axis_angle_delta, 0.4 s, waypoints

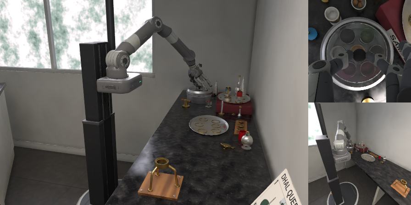R 473 646 133, 27 35 -89, 84 -53 5, 25, tips 0 -26 175, 30 94 176, 0 22 178, -30 94 176. Base. Camera 764 -1422 604, -30 91 -29, 95 31 -1

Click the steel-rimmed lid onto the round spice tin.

position: 0.0 0.0 -2.1; rotation: 0.81 -0.58 -0.07 0.1; gripper: 1.0; thumb: 0.0 1.3 -0.5; index: 0.0 0.0 0.0; middle: 0.0 -1.9 -0.8; ring: 0.0 0.0 0.0
base: 0.0 0.0 0.0
